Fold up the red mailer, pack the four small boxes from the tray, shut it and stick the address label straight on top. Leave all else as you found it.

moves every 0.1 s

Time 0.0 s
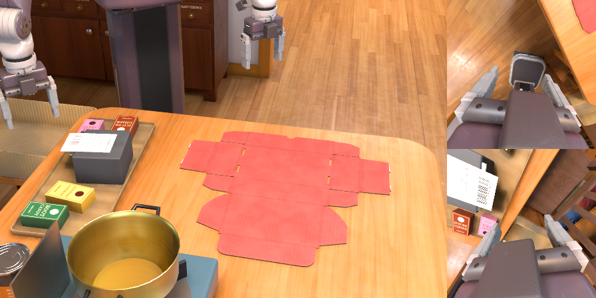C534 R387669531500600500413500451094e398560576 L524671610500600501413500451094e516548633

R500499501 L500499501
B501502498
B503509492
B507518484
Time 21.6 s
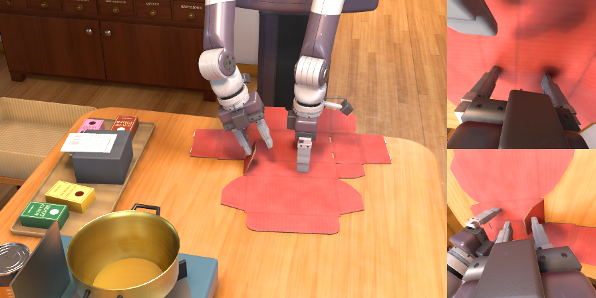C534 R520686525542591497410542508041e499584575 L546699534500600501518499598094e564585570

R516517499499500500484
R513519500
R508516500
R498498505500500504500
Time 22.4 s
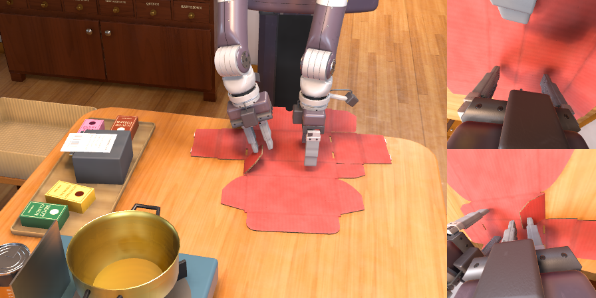C534 R521687528532595497406532508025e503578576 L549694533500600500507500600089e567577570

R491489521501500508540 L526459508501466499460
R494493517501500508540 L524474515502465498460
R499497512501500509540 L522486521502465498460
R504502508502500509523 L521494523502465498482
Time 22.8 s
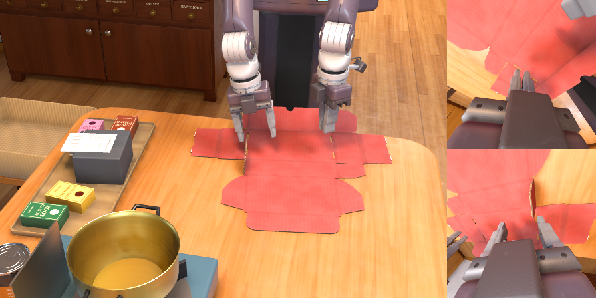C534 R518684536519598498402519508066e506571578 L560680538501600502453499588008e573564573

R508503505501500508500 L521496524503466498500
R510505504500500508500 L521496525503466498500
R512505504500500508500 L521496526503465498500
R512506504501500508500 L521496525503465498500
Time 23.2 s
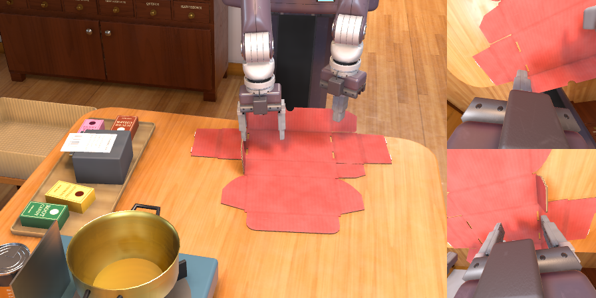C534 R522686538507600499401508508080e513572578 L568678548502600506417498555000e577559575

R510506503501500508500 L521497527503466498500
R506503501 L521499535504469498500
L521502545505473498500
L518506553506484498500e507497502
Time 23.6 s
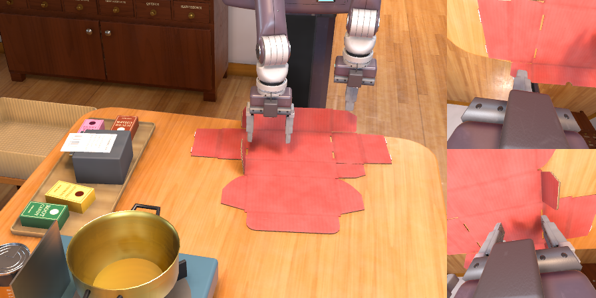C534 R525688538500600500400500509080e517573578 L577678562501599512401499513000e582555578

L514509555506494499500
L508506536504499499500
R500500501
L500499502
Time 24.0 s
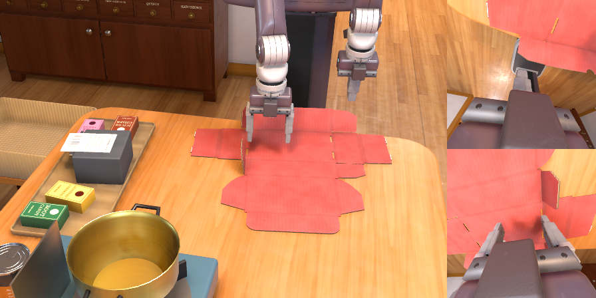C534 R525688538500600500400500509080e517573578 L581681577501598517400500507000e583555578

hold
R500502501 L500501501
R501517502 L500509503
R502532503 L501518505
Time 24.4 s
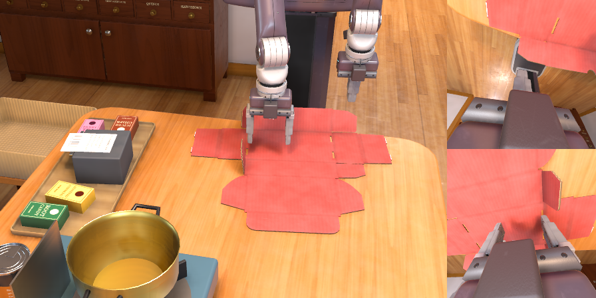C534 R525691538500600500400500509080e518576577 L581682578501598518400500507000e583557578

R501531502 L502522506
R500521501 L502521502
R500509501 L501513487501500500500
L499503470503500500500
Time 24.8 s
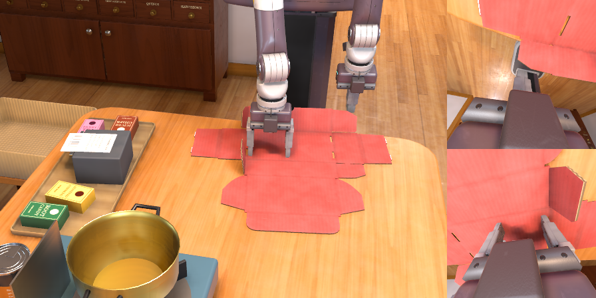C534 R525698538500600500400500509080e518583576 L582690579501598518400500507000e583565574

L501498466
L501498468
L494501475499500502500
L485499477498500504500
